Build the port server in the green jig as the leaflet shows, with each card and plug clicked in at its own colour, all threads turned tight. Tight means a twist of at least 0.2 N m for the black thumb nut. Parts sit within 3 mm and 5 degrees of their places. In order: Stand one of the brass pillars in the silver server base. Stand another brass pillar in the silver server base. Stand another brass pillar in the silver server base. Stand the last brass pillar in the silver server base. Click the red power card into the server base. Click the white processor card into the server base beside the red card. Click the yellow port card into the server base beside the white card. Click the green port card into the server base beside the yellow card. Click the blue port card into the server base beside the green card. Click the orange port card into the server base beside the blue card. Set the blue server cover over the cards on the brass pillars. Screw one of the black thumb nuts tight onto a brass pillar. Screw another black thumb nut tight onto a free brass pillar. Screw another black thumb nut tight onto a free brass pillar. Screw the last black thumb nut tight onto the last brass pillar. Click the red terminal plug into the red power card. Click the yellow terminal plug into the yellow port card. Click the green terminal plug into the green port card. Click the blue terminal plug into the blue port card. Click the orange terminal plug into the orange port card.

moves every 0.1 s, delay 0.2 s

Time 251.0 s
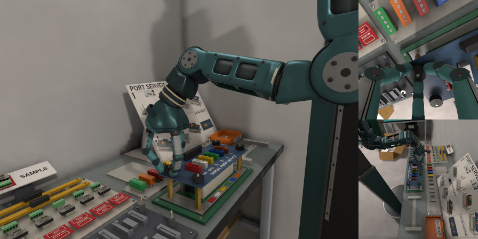C512 R492557377500600499597499475023t500480652i516510652m483510653e563503334

R500500501500455500500t500498500i502501500
R499500500500448500500m498501500
R499500500500445500500m497502500
R500500501500444500500t500501500m500500499
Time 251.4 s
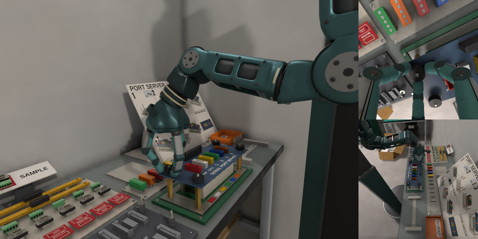C512 R492557377501600500599499512028t500477652i519511652m481511653e558503336

R500500501499444500500t500501500m502499499
R500500501499445500500t500504498i495497498m507496497
R500500500499460500500t500508497i490494496m511494496
R499500500500481499500t500499501i499500501m500500501
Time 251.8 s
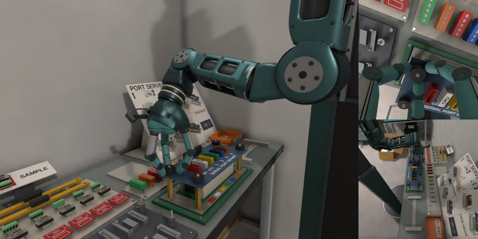C512 R492557377500600500557500582027t500478652i519511652m481511652e548504346

R500500500500496499500t500501500i499500500m501499500
Rt500506497i494496497m507496496
R500500500t500510495i489494494m512493493
R500500500500514500500t500507497i492495496m508495496
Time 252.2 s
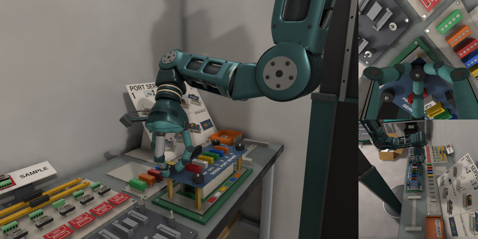C512 R492557377500600500533500594023t500479652i517510652m483510652e546503348

R500500500500536500500t500506498
R500499500500550500500
R500499500500554500500i492495496m509495496
R500500500501555500500t500508497i490495495m510494495
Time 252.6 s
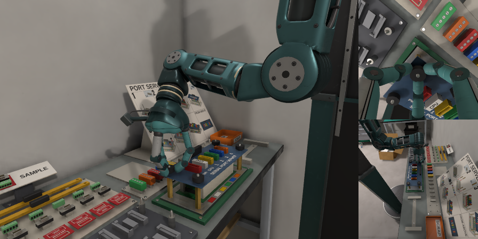C512 R492557377501600500564500577021t500480651i516509651m484509651e551504342

R500500500501555500500i489494494m511493494
R500500500501553501500t500504499i495497498m505497498
R501500500501549500500t500499500i501500500m499500500
R500499500500535500500t500499500
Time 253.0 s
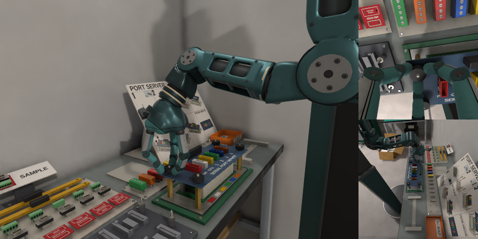C512 R492557377501600499600499505021t500480652i516509651m484509651e561503334

R500500500500500501500t500498500i502501500m499501500
R500500500500468501500
R500500500500452500500
R499500500500446500500
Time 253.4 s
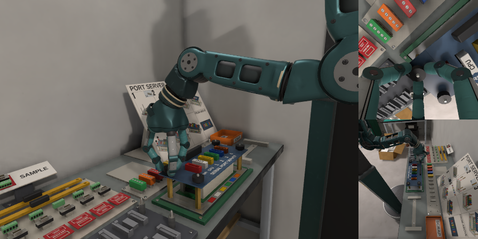C512 R492557377500600500598500480026t500478652i518510651m482510652e562503334

R499500501500444500500i501501500m499501500
R499500501500444500500t500501500i500500501m500500501
R500500501499445500500
R500500500499450500500t500504499i495497498m505497498
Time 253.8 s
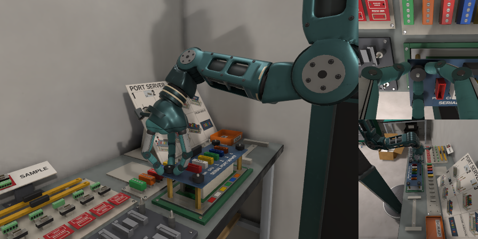C512 R492557377500600501582499557027t500477652i519511651m482511652e552504341

R500500500500486500500t500503500i498499500m502499500
R500500500500529499500t500502499i496498498m504498498
R500499500500550499500t500506497i491495496m510494495
R500499499500555500500t500510495i487492493m515491492
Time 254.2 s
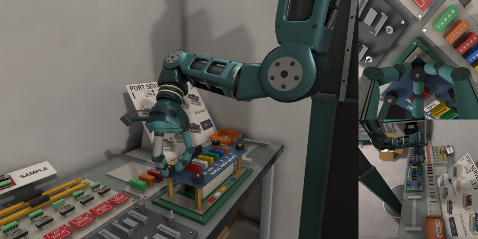C512 R492557377500600500553500585024t500479652i517510652m483510652e550504344

R500499499500555501500i488493494m514492493
R500499500500555501500t500508497i491495496m510494495
R499499500501552500500t500503499i497498498m504498498
R500499500501548500500t500499500i501500500m499500500
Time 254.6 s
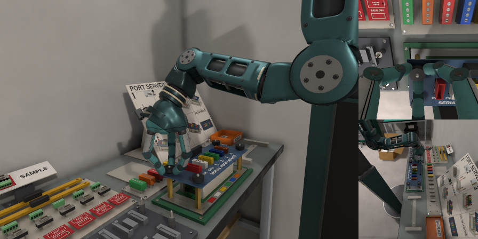C512 R493557377501600499598499519020t500480651i515509651m485509651e559503335

R499499500501525501500t500499500i501501500m499501500
R499499500500488501500t500498500i502501500m499501500
R500500500500461500500
R500501500500450500500
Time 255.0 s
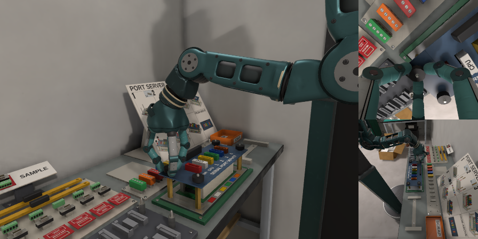C512 R492557376500600500596500471024t500479652i517510651m482510652e562503334

R499500500500446500500t500501500
R499500500500445500500
R500500500500444500500t500502501i499499502m501499501
R500500501499444500500t500500501i499500500m501499499
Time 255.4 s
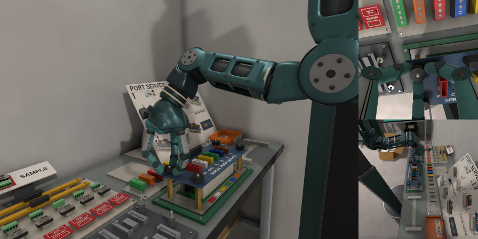C512 R492557377500600501590499544026t500478652i518510651m482510652e554504339

R499500501499459500500t500504498i494496497m507496497
R499500500499500499500t500509496i489494494m512493494
R500500500500537499500t500510495i488493493m514492492
R500499500501552500500t500506497i492495496m511494495
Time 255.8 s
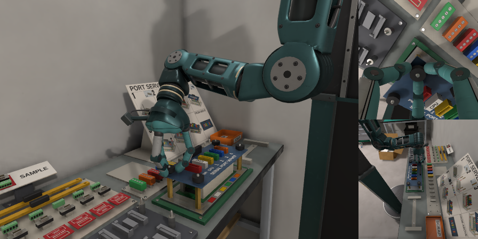C512 R492557377500600500545500589022t500480652i516509651m483510652e548504346

R500499500501555500500
R500499500500555500500t500507497i491495495m512493494
R500499500500554501500t500505498i494496497m508496496
R500499500501551501500t500501499i498499499m502499499
